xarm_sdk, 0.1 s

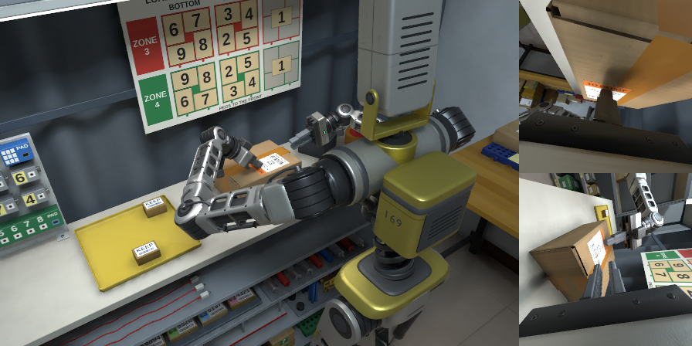R 489 -70 146, 9 96 -26, -1 26 97, 13. L 488 73 121, 1 -71 -70, 100 1 0, 0. Base. Camera -470 646 890, 69 -42 -59, -53 -84 -3
right.set_servo_cartesian([488.6, -70.3, 146.3, 105.0, 1.7, 175.2])
right.set_gripper_position(103)
left.set_servo_cartesian([487.5, 72.9, 121.4, -179.7, 45.4, 91.0])
left.set_gripper_position(0)
base.move(0.0, 0.0, 0.0)

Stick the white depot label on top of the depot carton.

right.set_servo_cartesian([488.8, -102.9, 168.3, 104.9, 1.7, 175.3])
left.set_servo_cartesian([487.8, 62.5, 133.5, -179.9, 45.3, 90.9])
left.set_gripper_position(2)
base.move(0.0, -0.1, 0.0)
